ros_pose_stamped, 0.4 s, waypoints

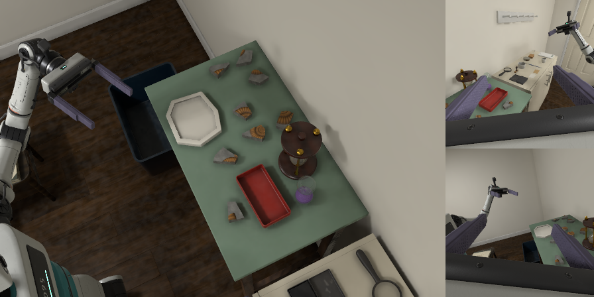R 480 -213 449, 4 100 -7, 92 -7 -38, 128. L 427 355 428, 50 -85 -18, -82 -52 22, 128. Base. Camera 524 -337 1370, 11 43 -89, 91 -40 -8
right_pose: {position: {x: 0.4804, y: -0.2130, z: 0.4486}, orientation: {x: -0.617, y: -0.393, z: -0.390, w: 0.559}}
right_gripper: {position: 0.1280}
left_pose: {position: {x: 0.4266, y: 0.3547, z: 0.4284}, orientation: {x: 0.704, y: -0.307, z: 0.517, w: 0.379}}
left_gripper: {position: 0.1280}
base: {forward: 0.0000, left: 0.0000, turn_left: 0.000}

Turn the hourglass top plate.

right_pose: {position: {x: 0.4804, y: -0.2132, z: 0.4487}, orientation: {x: -0.617, y: -0.393, z: -0.390, w: 0.559}}
left_pose: {position: {x: 0.5231, y: 0.2442, z: 0.3661}, orientation: {x: 0.765, y: -0.375, z: 0.410, w: 0.326}}
